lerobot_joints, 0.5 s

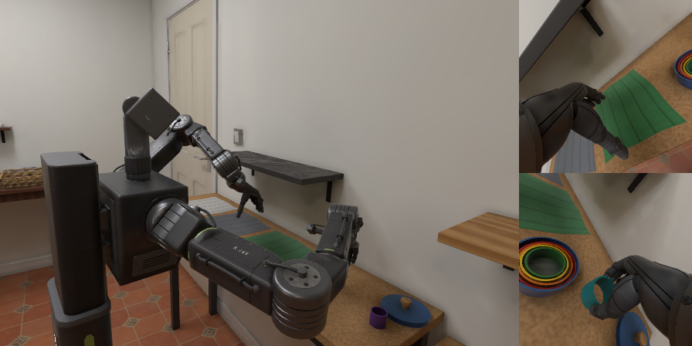R joints 45 81 -38 113 85 -62 3, 485 -348 92, 0 0 -100, 90 43 0, 47, tips 12 9 105, 18 69 105, 3 69 105, -10 63 102, -23 65 92. L joints 128 16 -105 122 83 -77 106, 415 -24 171, 0 0 -100, -100 0 0, 81, tips 13 10 103, 18 -89 104, 3 -90 105, -11 -90 102, -24 -88 86. Torso joints 615. Base. Camera -204 -803 519, 63 75 -20, 77 -64 3
{"right_j1.pos": 45.2, "right_j2.pos": 81.0, "right_j3.pos": -38.1, "right_j4.pos": 112.5, "right_j5.pos": 84.9, "right_j6.pos": -62.2, "right_j7.pos": 2.9, "right_grip.pos": 58, "right_thumb_x.pos": 11.7, "right_thumb_y.pos": 9.3, "right_thumb_z.pos": 104.6, "right_index_x.pos": 17.9, "right_index_y.pos": 68.7, "right_index_z.pos": 105.1, "right_middle_x.pos": 3.3, "right_middle_y.pos": 68.8, "right_middle_z.pos": 105.2, "right_ring_x.pos": -10.3, "right_ring_y.pos": 63.4, "right_ring_z.pos": 102.2, "right_little_x.pos": -23.4, "right_little_y.pos": 65.0, "right_little_z.pos": 92.0, "left_j1.pos": 128.0, "left_j2.pos": 16.4, "left_j3.pos": -105.2, "left_j4.pos": 121.6, "left_j5.pos": 82.8, "left_j6.pos": -76.9, "left_j7.pos": 105.9, "left_grip.pos": 100, "left_thumb_x.pos": 12.6, "left_thumb_y.pos": 10.4, "left_thumb_z.pos": 103.3, "left_index_x.pos": 17.7, "left_index_y.pos": -89.1, "left_index_z.pos": 104.2, "left_middle_x.pos": 3.4, "left_middle_y.pos": -89.6, "left_middle_z.pos": 105.2, "left_ring_x.pos": -10.5, "left_ring_y.pos": -90.1, "left_ring_z.pos": 102.1, "left_little_x.pos": -23.7, "left_little_y.pos": -87.9, "left_little_z.pos": 85.7, "t1.pos": 614.6, "forward.pos": 0.0, "left.pos": 0.0, "turn_left.pos": 0.0}

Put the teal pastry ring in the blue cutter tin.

{"right_j1.pos": 45.7, "right_j2.pos": 78.3, "right_j3.pos": -38.6, "right_j4.pos": 124.9, "right_j5.pos": 76.6, "right_j6.pos": -65.4, "right_j7.pos": 18.2, "right_grip.pos": 40, "right_thumb_x.pos": 11.8, "right_thumb_y.pos": 17.1, "right_thumb_z.pos": 104.0, "right_index_x.pos": 17.7, "right_index_y.pos": 64.4, "right_index_z.pos": 104.7, "right_middle_x.pos": 3.5, "right_middle_y.pos": 65.3, "right_middle_z.pos": 104.3, "right_ring_x.pos": -10.4, "right_ring_y.pos": 63.2, "right_ring_z.pos": 102.2, "right_little_x.pos": -23.3, "right_little_y.pos": 65.4, "right_little_z.pos": 92.0, "left_j1.pos": 127.9, "left_j2.pos": 16.4, "left_j3.pos": -105.2, "left_j4.pos": 121.6, "left_j5.pos": 82.8, "left_j6.pos": -76.9, "left_j7.pos": 105.9, "left_grip.pos": 100, "left_thumb_x.pos": 12.6, "left_thumb_y.pos": 10.4, "left_thumb_z.pos": 103.3, "left_index_x.pos": 17.7, "left_index_y.pos": -89.1, "left_index_z.pos": 104.2, "left_middle_x.pos": 3.4, "left_middle_y.pos": -89.6, "left_middle_z.pos": 105.2, "left_ring_x.pos": -10.5, "left_ring_y.pos": -90.1, "left_ring_z.pos": 102.1, "left_little_x.pos": -23.7, "left_little_y.pos": -87.9, "left_little_z.pos": 85.7, "t1.pos": 614.6, "forward.pos": 0.2, "left.pos": 0.1, "turn_left.pos": 0.0}
